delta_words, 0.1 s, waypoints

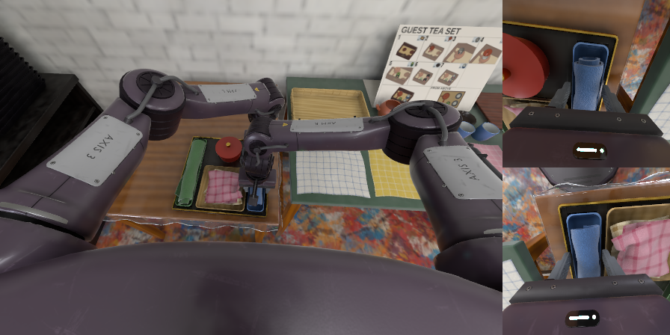R 19 639 278, 0 100 6, -100 0 7, 60. L 30 640 414, -1 100 -6, 100 0 -7, 60. Base. Head 3 60. Camera 1382, 0 87 49, 100 0 0

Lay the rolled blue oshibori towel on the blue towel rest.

R right 1 up 32 near 1 tipaway 0 L left 1 up 31 tipaway 0 B500500500 E500498
